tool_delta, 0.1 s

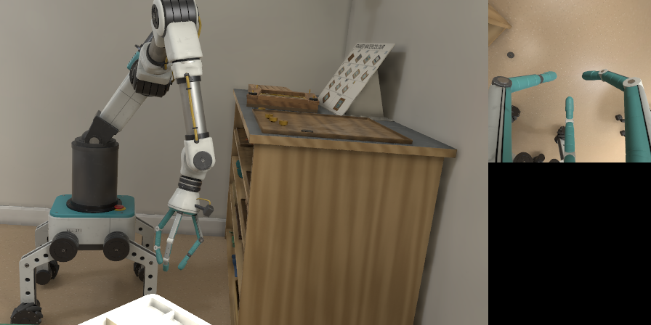R -149 572 1173, -17 97 -19, -90 -24 -36, 50, tips 0 -32 199, 27 15 199, -27 15 199. Base. Camera 1016, 2 23 97, 100 -8 0

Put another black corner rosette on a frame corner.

R481486546506496523499t500500500i500500500m500500500 B500500500
